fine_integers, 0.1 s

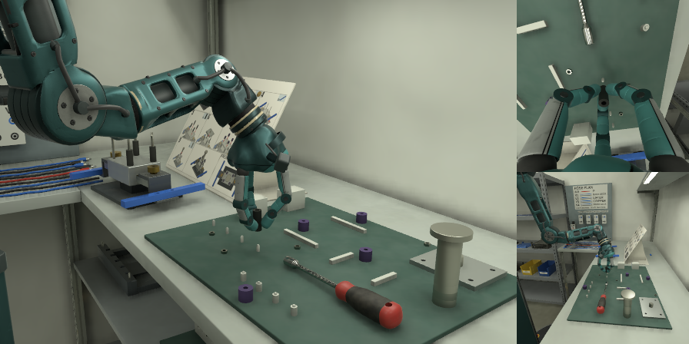R 390 -225 65, 0 0 -100, -11 99 0, 10, tips 0 -13 152, 12 7 152, -11 6 153. Base. Camera -393 -400 361, 94 21 -26, 22 -98 0
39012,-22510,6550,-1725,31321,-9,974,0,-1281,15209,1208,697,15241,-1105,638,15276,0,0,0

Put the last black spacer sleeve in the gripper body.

41583,-20717,9643,-2953,31229,-6,0,0,-646,14926,420,205,14800,-245,161,14807,0,0,-5
